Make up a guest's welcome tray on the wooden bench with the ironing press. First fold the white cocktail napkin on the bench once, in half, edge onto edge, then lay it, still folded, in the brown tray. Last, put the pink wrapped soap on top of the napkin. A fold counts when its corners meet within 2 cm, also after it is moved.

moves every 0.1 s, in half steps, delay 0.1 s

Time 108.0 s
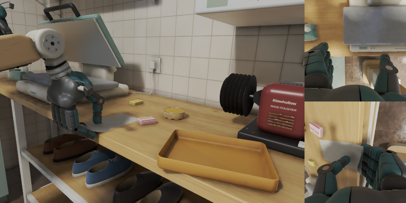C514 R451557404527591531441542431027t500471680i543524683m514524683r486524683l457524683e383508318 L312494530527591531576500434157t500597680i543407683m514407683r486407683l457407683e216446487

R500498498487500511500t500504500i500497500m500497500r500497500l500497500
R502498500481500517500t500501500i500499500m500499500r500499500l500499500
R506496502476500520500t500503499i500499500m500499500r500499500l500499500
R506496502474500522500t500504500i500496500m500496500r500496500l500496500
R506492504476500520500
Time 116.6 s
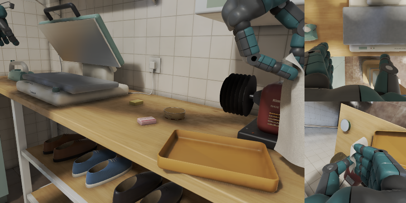C514 R565503350551584482421554527000t500484679i543506683m514506683r486506683l457506683e452452338 L313494530527591531576500434157t500597680i543407683m514407683r486407683l457407683e215445487

hold
R494494500
hold
hold
R494496500
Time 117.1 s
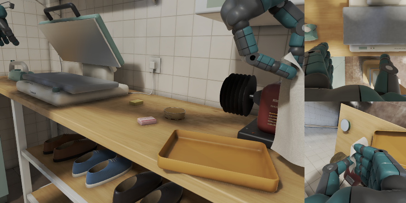C514 R565503351551584482421554527000t500484679i543506683m514506683r486506683l457506683e451453337 L313494530527591531576500434157t500597680i543407683m514407683r486407683l457407683e215445487

R492500501
R490504501
R486510505502500500500
R481516509502500502500
R475524510502500504500
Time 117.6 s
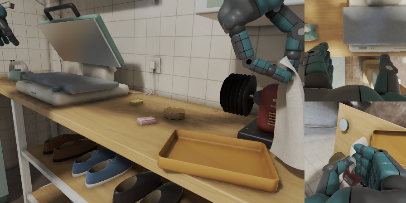C514 R563505352551584482420554528000t500484679i543506683m514506683r486506683l457506683e451454336 L313494530527591531576500434157t500597680i543407683m514407683r486407683l457407683e215445487

R471530512502500504500
R469532512502500504500
R465530509502500506500
R465526509504500506500
R467528509504500506500
